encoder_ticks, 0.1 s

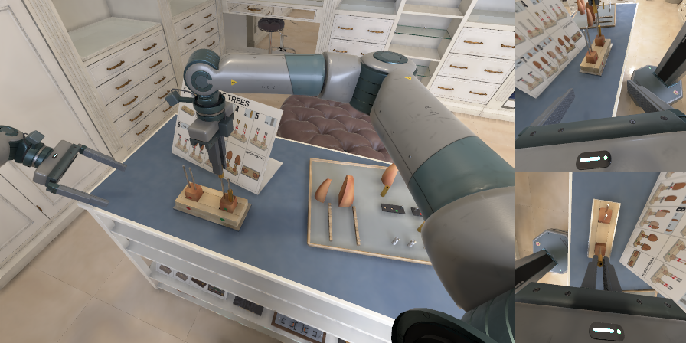R joints 89 25 -88 98 -91 92 22, 607 -83 212, -1 0 -100, 77 -64 -1, 13. L joints 76 29 -90 36 139 -90 73, 721 221 134, -24 -75 -62, -95 30 0, 128. Torso joints 815. Base. Head -19 46. Camera 134 -25 681, 65 -23 -72, -33 -95 0
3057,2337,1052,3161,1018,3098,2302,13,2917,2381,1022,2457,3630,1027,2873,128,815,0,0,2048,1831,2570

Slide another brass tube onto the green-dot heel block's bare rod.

3052,2337,1049,3162,1012,3093,2302,7,2917,2381,1022,2458,3630,1027,2873,128,815,0,0,2048,1831,2570
